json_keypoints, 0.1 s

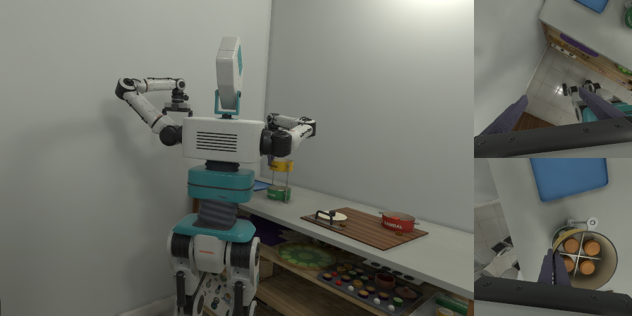R 569 -140 212, 0 0 -100, 57 -82 0, 3. L 331 341 363, 0 0 -100, 0 -100 0, 128. Base. Camera -1365 -388 527, 96 22 -15, 23 -97 6
{"right": {"points": [569.2, -140.1, 331.5, 562.3, -130.7, 211.5, 575.6, -149.9, 211.5]}, "left": {"points": [330.9, 340.7, 483.1, 330.9, 266.7, 363.1, 330.8, 414.7, 363.1]}, "base": [0.0, 0.0, 0.000]}

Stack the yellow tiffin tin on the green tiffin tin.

{"right": {"points": [567.9, -139.9, 322.5, 562.3, -132.3, 202.5, 573.9, -149.1, 202.6]}, "left": {"points": [330.6, 340.8, 483.1, 330.6, 266.8, 363.2, 330.6, 414.8, 363.1]}}
